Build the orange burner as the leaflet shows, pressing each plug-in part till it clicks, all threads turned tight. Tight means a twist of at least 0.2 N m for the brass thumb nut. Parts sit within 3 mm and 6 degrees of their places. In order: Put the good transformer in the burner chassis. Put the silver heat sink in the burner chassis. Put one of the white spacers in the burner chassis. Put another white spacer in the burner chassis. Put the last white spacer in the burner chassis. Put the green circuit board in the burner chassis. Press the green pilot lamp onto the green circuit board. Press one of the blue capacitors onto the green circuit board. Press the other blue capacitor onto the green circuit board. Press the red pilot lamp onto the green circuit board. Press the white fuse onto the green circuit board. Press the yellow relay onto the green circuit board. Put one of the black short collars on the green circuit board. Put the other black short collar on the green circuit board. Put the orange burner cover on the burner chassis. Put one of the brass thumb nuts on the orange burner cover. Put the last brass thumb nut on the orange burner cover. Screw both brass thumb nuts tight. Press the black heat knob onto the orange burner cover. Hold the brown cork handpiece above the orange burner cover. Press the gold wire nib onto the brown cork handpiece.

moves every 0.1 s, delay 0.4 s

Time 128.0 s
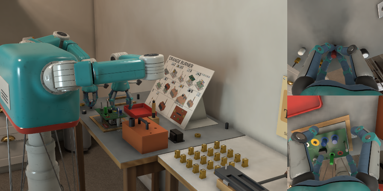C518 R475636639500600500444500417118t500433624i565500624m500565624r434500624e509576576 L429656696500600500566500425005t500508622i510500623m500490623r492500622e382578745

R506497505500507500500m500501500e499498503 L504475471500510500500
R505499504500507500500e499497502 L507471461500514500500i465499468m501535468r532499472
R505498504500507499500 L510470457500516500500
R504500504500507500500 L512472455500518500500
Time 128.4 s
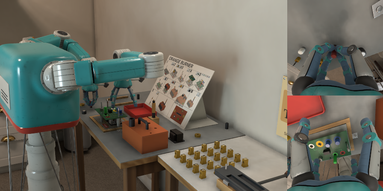C518 R478634642500600500439500421126t500427623i573500623m500572623r428500624e508575577 L430652693500600500563500423005t500508622i510500623m500490623r492500622e385575744

R503500504500507500500 L514475455500518500500
R503499503501507500500 L516476455500518500500
R503499502501507500500 L518477455500519500500
R503500502500507500500 L520479455500519500500i465499468m501535468r532499472
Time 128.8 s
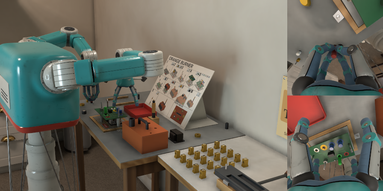C518 R480634644500600499429499429126t500427623i573500623m500573623r428500624e508574578 L436639672500600500540500408005t500508622i510500623m500490623r492500622e401570736

R503500503500507500500 L523483455500520500500i465499468m501535468r532499473
R502500503500507500500 L526487456500521500500i465499468m501535468r532499473
R502500502500507500500 L528495457500521500500i465499468m501535468r532499473
R502501502500507500500 L527505461500519500500i465499468m501535468r532499473
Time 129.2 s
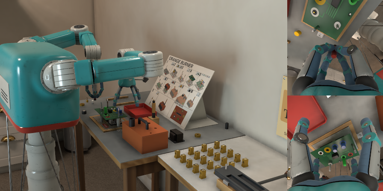C518 R482635646500600500423500436126t500427623i573500623m500573623r428500624e508574578 L443630655500600500516500401005t500508622i510500623m500490623r492500622e418566721

R502501502500507500500 L521517472499514499500i465499468m501535468r532499473
R502501502500507500500 L513526483499509499500i465499468m501535468r532499473
R502502502500507499500 L506524493i465499468m501535468r532499473
R502503502500507499500 L502517498i465499468m501535468r532499473
